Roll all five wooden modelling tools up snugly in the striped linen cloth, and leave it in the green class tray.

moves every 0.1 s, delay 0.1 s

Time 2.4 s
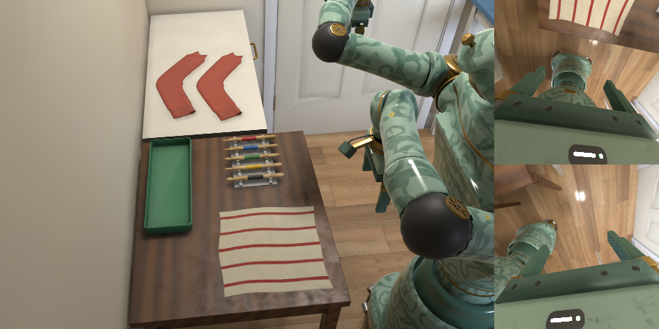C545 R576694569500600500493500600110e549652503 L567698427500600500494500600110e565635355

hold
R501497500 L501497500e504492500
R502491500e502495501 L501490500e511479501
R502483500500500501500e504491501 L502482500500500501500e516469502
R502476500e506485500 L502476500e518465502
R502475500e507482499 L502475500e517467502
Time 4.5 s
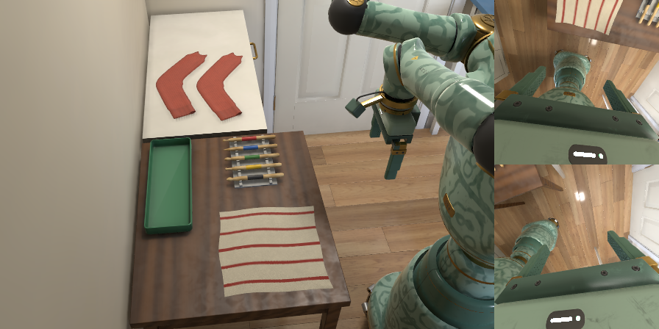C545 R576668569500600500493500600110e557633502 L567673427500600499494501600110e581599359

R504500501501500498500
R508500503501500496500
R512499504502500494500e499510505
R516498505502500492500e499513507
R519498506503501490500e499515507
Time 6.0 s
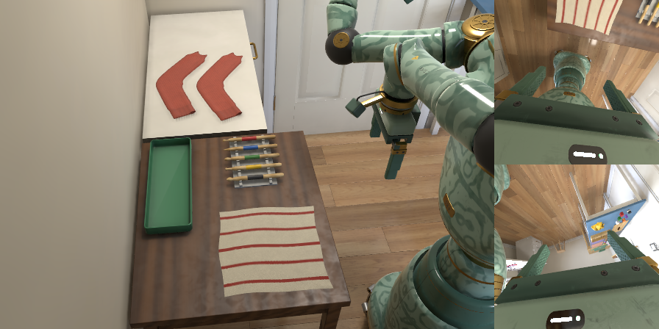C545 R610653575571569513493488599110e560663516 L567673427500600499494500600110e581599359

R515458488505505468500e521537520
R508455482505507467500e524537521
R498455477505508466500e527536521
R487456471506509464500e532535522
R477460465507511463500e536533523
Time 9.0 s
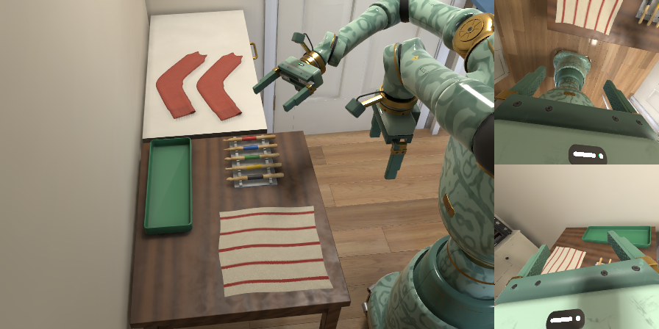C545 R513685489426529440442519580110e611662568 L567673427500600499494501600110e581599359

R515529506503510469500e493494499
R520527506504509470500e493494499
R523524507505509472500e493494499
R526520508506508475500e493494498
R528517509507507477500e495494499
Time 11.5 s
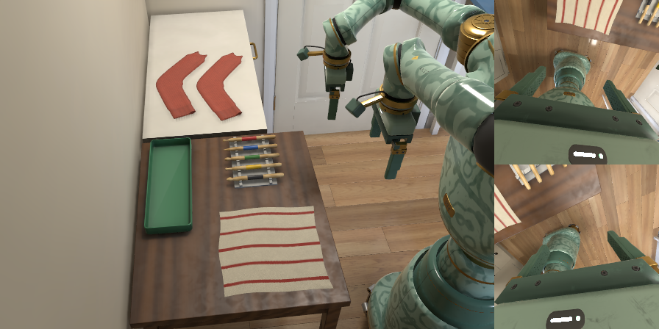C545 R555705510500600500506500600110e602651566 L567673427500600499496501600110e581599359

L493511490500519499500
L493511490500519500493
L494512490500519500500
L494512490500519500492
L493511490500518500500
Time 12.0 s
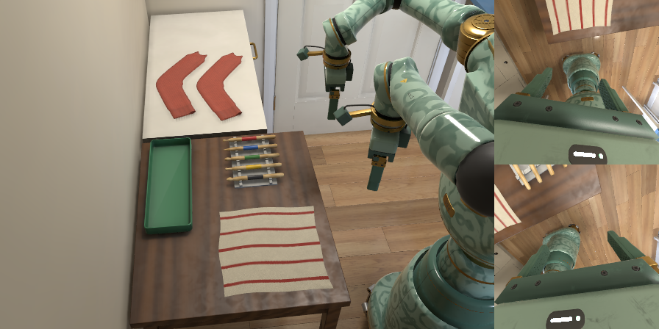C545 R555705510500600500506500600110e602651566 L564679422500600500527500596088e576608353

L493511490500519501492
L494511490500519501500
L494512490500519500493
L493512490500519500500
L493511490500519500492
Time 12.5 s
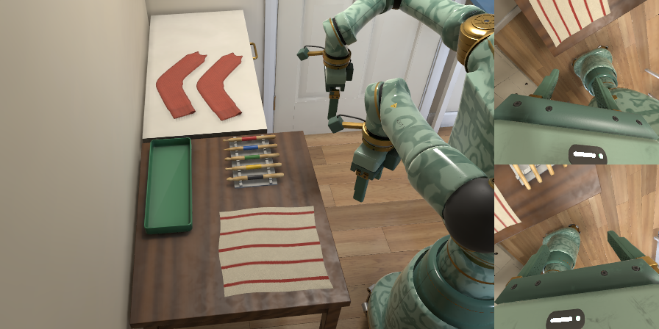C545 R555704510500600500506500600110e602651566 L560686416500600500562500578065e573618347

L494511490500518500500
L494512490500518501493
L493512490500519501500
L493511490500519500492
L494511490500519500500
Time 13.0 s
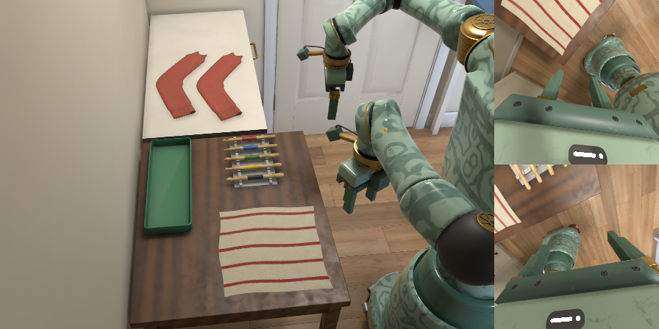C545 R555705510500600500506500600110e602651566 L556693410500600500586500551042e572628341

L494511490500519501493
L493511490500518501500
L493511490500518500492
L493512490500519500500
L493512490500519501493
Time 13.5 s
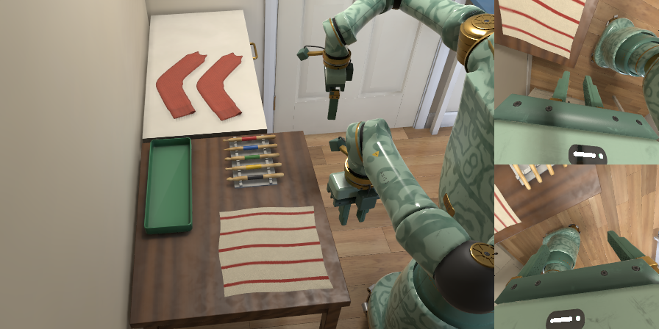C545 R555705510500600500506500600110e602651566 L552699405501600500598499518027e573637336

L494511490500518501500
L495510491500517500500
L496506495500511500500
hold
hold
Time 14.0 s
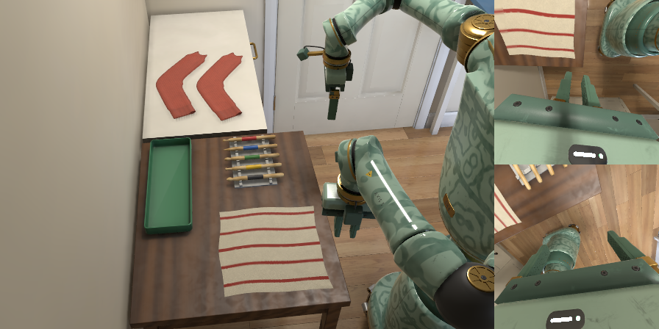C545 R555705510500600500506500600110e602651566 L549704400501600500600499490020e574644333

hold
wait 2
L501500500 B502499501
B505498503
B509496506
B513494509
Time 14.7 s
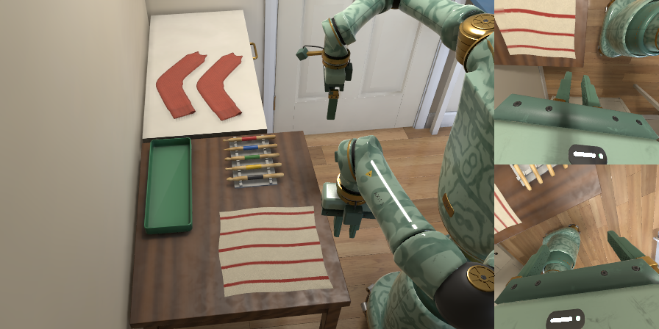C545 R554704510500600500506500600110e601651566 L549704400500600500600500491020e573644333

B516493511
B519492512
B522491514
B524490515
B526489516
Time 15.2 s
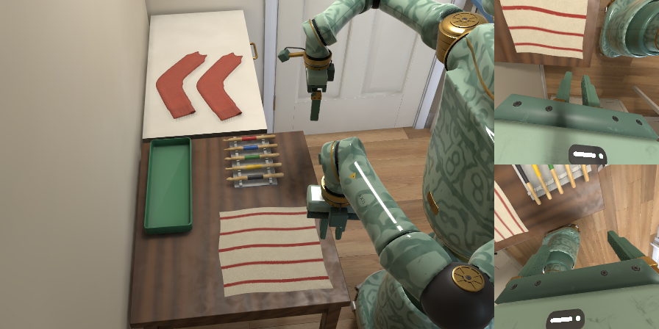C545 R541704509500600500501500600110e585651567 L541704399500600500600500495020e568644333

B527488517
B526489517
B526489517
R501499499 B526489516
B524490515
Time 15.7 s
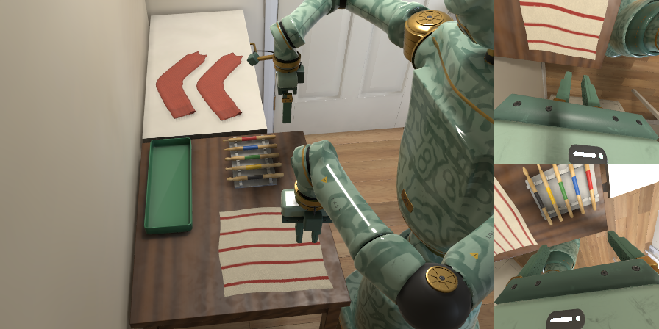C545 R522704507500600500495500600110e563651568 L528704397500600500600500501020e560644333

B522491514
B519492512
B516493510
B513494508
B509496506
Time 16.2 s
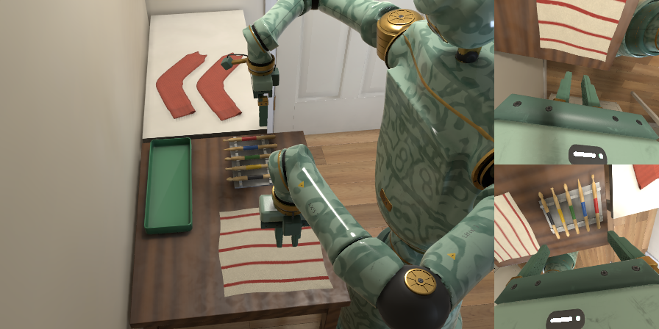C545 R507705504500600500490500600110e545651567 L519704395501600500600499506020e554644332

B505498503
hold
hold
hold
hold
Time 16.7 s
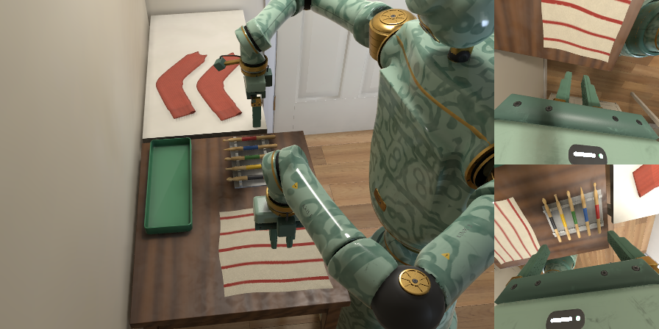C545 R504704503500600500489500599110e540651566 L517704394500600500600500508020e552644332

R500513495500500500484
R500527490500500500461
R499537487
R499541486500499500478
R500544485
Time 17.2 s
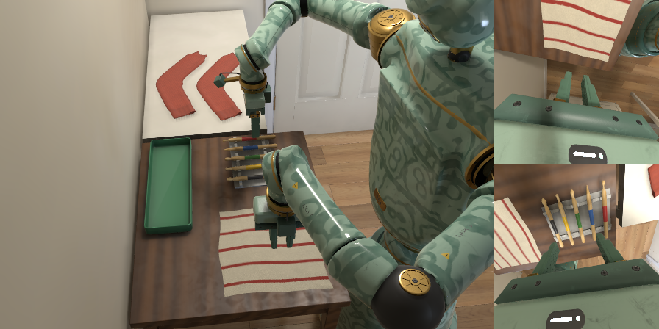C545 R503717499501600500489500599056e538655564 L517704394500600500600499508020e552644332

R500543484500499501485
R500538486
R500529489
R500517494
hold
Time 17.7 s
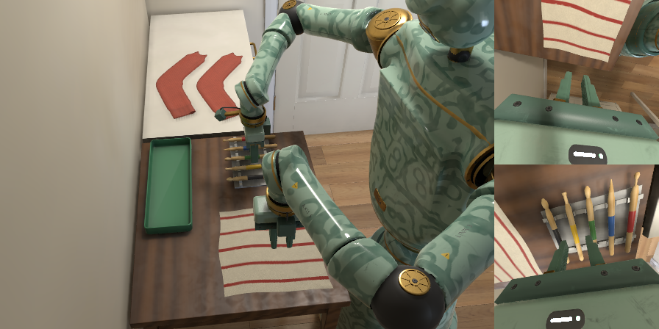C545 R503737492501600500488500599034e532666557 L517704394500600500600500507020e552644332

hold
hold
hold
R502510500
R503520499
R502524499
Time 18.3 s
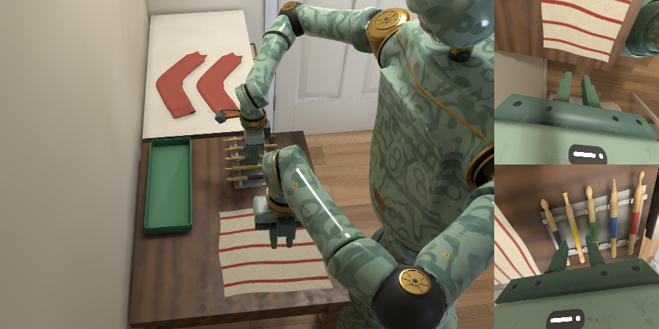C545 R503739492500600500488500599034e532667557 L517704394500600500600500507020e552644332

R502522500
R502513500
hold
hold
R500499500500500500490
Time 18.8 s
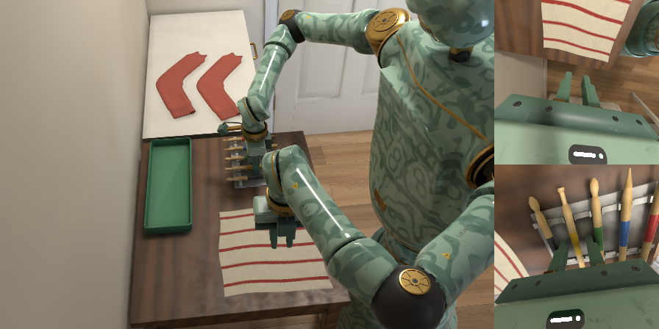C545 R504748491500600500488500599034e532671555 L517704394500600500600500507020e552644332

hold
hold
hold
R500500500500500501484
hold
R501500500
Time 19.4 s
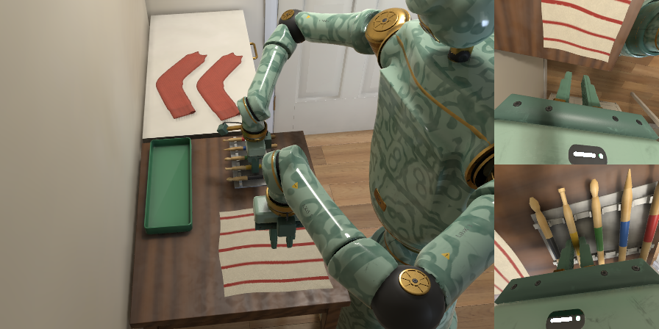C545 R504748491500600500488500599011e532671555 L517704394500600500600499507020e552644332

hold
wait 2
R500487499
R500475497500498500500
R500475487500492499500
R500483478500486499500
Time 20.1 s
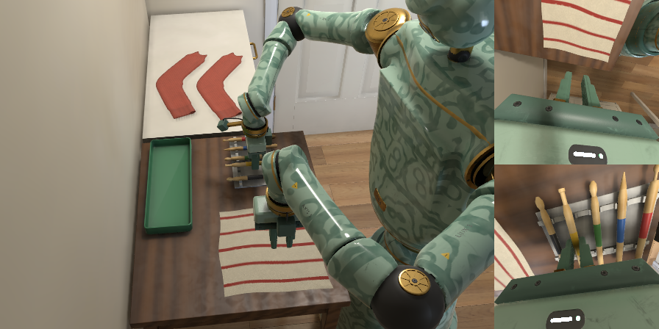C545 R504742491499600500487500599011e532669556 L517704394501600500600499507020e552644332

R500491473500483500500
R500496472500482500500
R501498472500482500500
R500499473500482500500
R500499473499482500500
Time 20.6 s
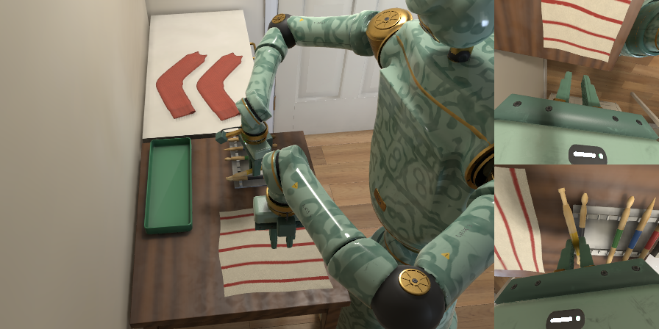C545 R504738477500600500457500590011e524671546 L517704394500600500600499507020e552644332

R500499473499482500500
R500499473500483500500
R500499473500483501500
R501499473499482501500
R501499473499482500500
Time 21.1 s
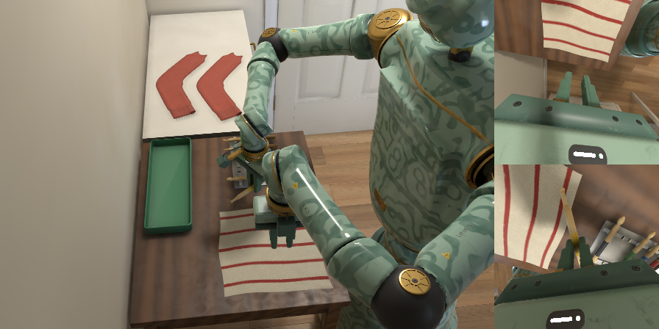C545 R504737462500600500430500571011e517674534 L517704394500600500600499507020e552644332

R500499473500482500500
R500499473500483500500
R500499472500483500500
R500499473499482500500
R500500474499482501500
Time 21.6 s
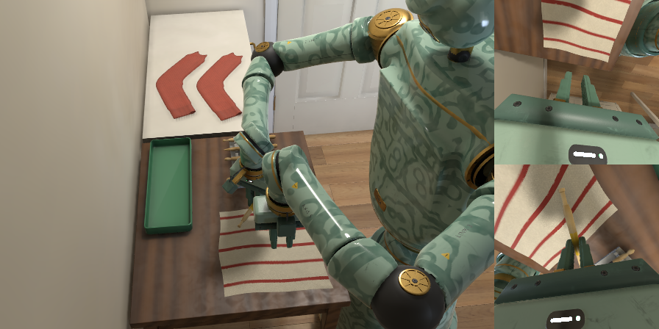C545 R504737447501600500410500544011e513676519 L517704394500600500600499507020e552644332

R500500474500483501500
R500500473500482500500
R501501472499482500500
R501504473499483500500
R500509475500483501500
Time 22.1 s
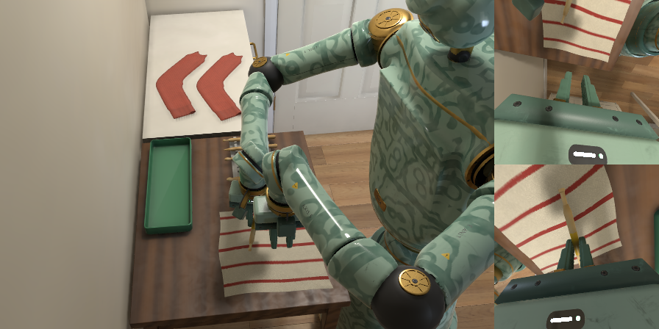C545 R504737434501600500401501514011e512678505 L517704394500600500600499507020e552644332

R500520482500488501500
R501529491499494501500
R500526497
R500518500
R500508501500500500500
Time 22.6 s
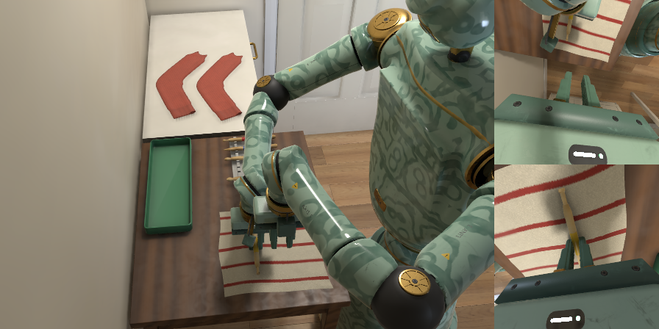C545 R504748424500600500400500492011e515685496 L517704394501600500600499507020e552644332

hold
R501504501
hold
hold
R501501501
R501499501500500499510
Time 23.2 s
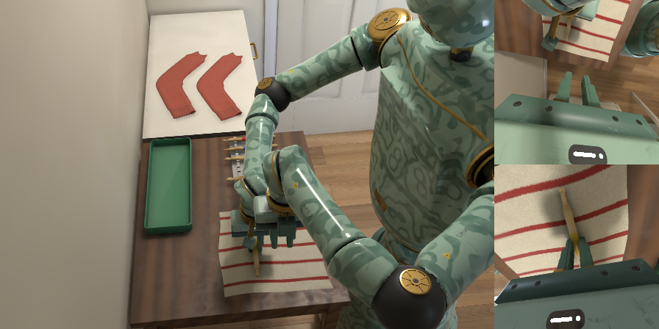C545 R504749424500600500400500492011e515685496 L517704394500600500600500508020e552644332

R501499501500500500504
hold
hold
hold
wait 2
R500485500
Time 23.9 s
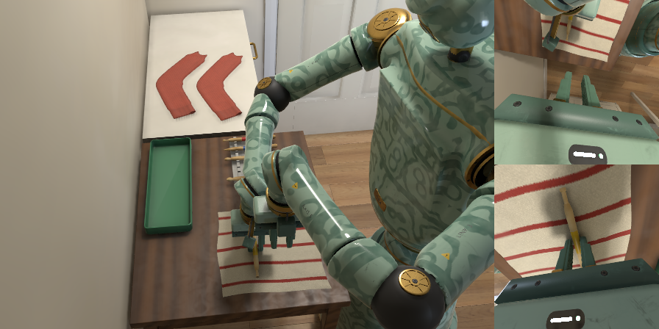C545 R504749424500600500400500492015e515685496 L517704394500600500600499508020e552644332

R500471502500502500500
R500467512500507500500
R500472524500512499503
R500483532500516499500
R500494536501518500500
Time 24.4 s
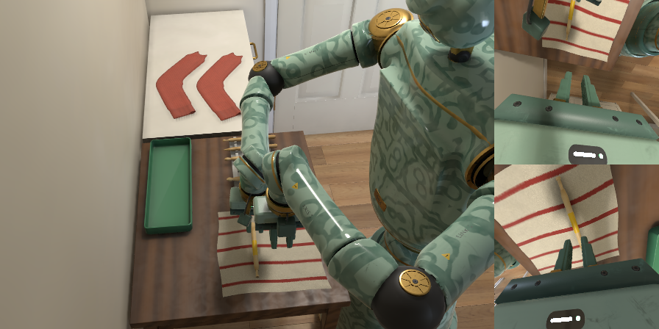C545 R504736431500600499400500505018e512678503 L517704394500600500600499507020e552644332

R499499537501519500500
R499500538500519499504
R500501538500519499500
R500500538501519500500
R500500537501519500500
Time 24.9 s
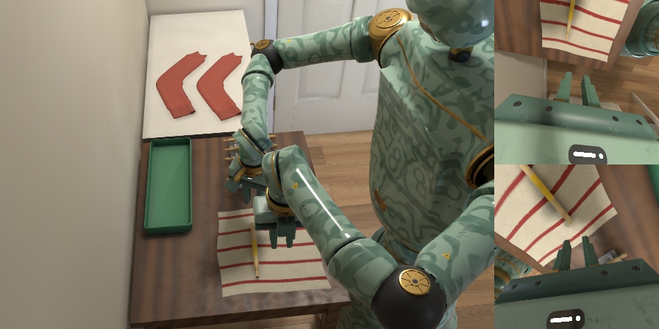C545 R503736452500600499408500540022e513675522 L517704394500600500600499507020e552644332

R499500537501518500503
R499500537500518499500
R500500537500519499500
R500500537501519500500
R500500537501519500504
